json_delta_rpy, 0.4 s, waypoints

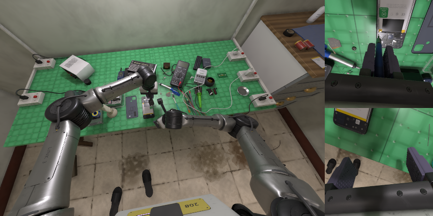R 415 -42 60, 37 21 -90, 49 -87 0, 94. L 566 13 90, 0 0 -100, 15 99 0, 17. Camera 219 -9 667, 40 -6 -92, -15 -99 0

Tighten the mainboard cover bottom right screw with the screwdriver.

{"right": {"position": {"x": -0.5, "y": -0.1, "z": -0.1}}, "left": {"position": {"x": -0.4, "y": 0.5, "z": -2.0}, "rotation": {"roll": -0.1, "pitch": -0.1, "yaw": 54.7}, "grip": 0.21}}
